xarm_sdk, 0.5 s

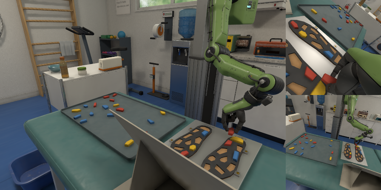R 385 -392 58, 8 2 -100, -89 -45 -8, 8, tips 15 30 124, 15 61 126, 7 45 63, -10 42 56. Base. Camera 749 -1001 452, -82 45 -36, 48 87 -2
arm.set_servo_cartesian([385.3, -392.1, 57.8, -175.2, -0.9, -63.0])
arm.set_gripper_position(75)
arm.move_thumb(15.3, 29.7, 124.3)
arm.move_index(15.3, 61.4, 125.6)
arm.move_middle(6.8, 44.9, 62.9)
arm.move_ring(-9.9, 42.4, 55.9)
base.move(0.0, 0.0, 0.0)

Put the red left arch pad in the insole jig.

arm.set_servo_cartesian([397.4, -387.5, 60.9, -179.6, -1.0, -74.3])
arm.set_gripper_position(0)
arm.move_thumb(16.3, 42.0, 120.5)
arm.move_index(17.0, 50.2, 122.3)
arm.move_ring(-9.8, 42.5, 55.8)
